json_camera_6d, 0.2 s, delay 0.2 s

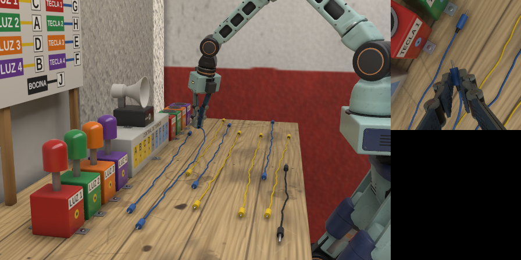R 8 -31 1644, -15 90 41, 83 -11 54, 13. Base. Camera 1205, 1 -98 -22
{"arm": {"position": [0.008, -0.031, 1.644], "rotation": [-0.534, -0.428, 0.729, 0.831, -0.108, 0.545], "gripper": 0.013}, "base": [0.000, 0.000, 0.000]}

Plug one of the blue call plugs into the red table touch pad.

{"arm": {"position": [0.003, -0.043, 1.652], "rotation": [-0.756, -0.390, 0.526, 0.617, -0.156, 0.771], "gripper": 0.000}, "base": [0.000, 0.000, 0.000]}
